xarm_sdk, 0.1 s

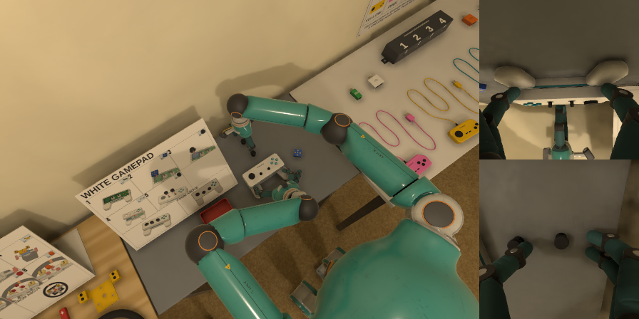R 672 -98 30, 1 0 -100, 99 -14 1, 67, tips 0 -42 145, 12 42 147, -12 41 147. L 483 -62 26, 68 -12 -73, 24 97 6, 126, tips 0 62 145, 12 -104 128, -12 -58 146. Base. Camera 269 168 995, 34 -19 -92, -66 -74 -9
right.set_servo_cartesian([672.5, -97.8, 29.5, 179.7, -0.2, 81.9])
right.set_gripper_position(450)
right.move_thumb(0.0, -42.4, 145.4)
right.move_index(11.5, 41.5, 146.9)
right.move_middle(-11.5, 41.4, 146.8)
left.set_servo_cartesian([483.1, -61.9, 25.9, 175.2, 43.2, 163.1])
left.set_gripper_position(850)
left.move_thumb(0.0, 62.2, 144.7)
left.move_index(11.5, -103.7, 128.1)
left.move_middle(-11.5, -58.2, 146.4)
base.move(0.0, 0.0, 0.0)

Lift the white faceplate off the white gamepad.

right.set_servo_cartesian([660.4, -97.9, 62.3, 179.8, -0.2, 82.0])
right.set_gripper_position(459)
right.move_thumb(0.0, -42.8, 145.4)
right.move_index(11.5, 42.3, 146.9)
right.move_middle(-11.5, 42.2, 146.7)
left.set_servo_cartesian([481.8, -60.5, 15.4, 175.1, 41.9, 163.0])
left.set_gripper_position(839)
left.move_thumb(0.0, 59.3, 145.6)
left.move_index(11.5, -103.6, 128.2)
left.move_middle(-11.5, -59.1, 146.7)
base.move(-0.1, -0.2, 0.0)
